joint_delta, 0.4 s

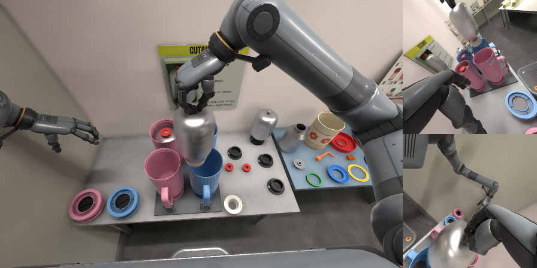R joints 57 48 -32 122 101 -83 -18, 441 -3 568, -1 3 -100, -13 99 3, 7, tips 17 35 123, 25 58 124, 6 57 124, -13 42 57. L joints 4 57 10 102 92 -91 -60, 479 407 378, 1 0 -100, -32 95 0, 96, tips 17 13 122, 29 -106 123, 6 -107 125, -18 -107 121. Torso joints 801. Base. Camera 126 -4 868, 61 -3 -79, -5 -100 0

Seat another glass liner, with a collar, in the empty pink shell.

R592367411408450519505493t502522491i499488495m500489495r500500500 L499500501502500500500500t500500500i500500500m500500500r500500500 B500500500
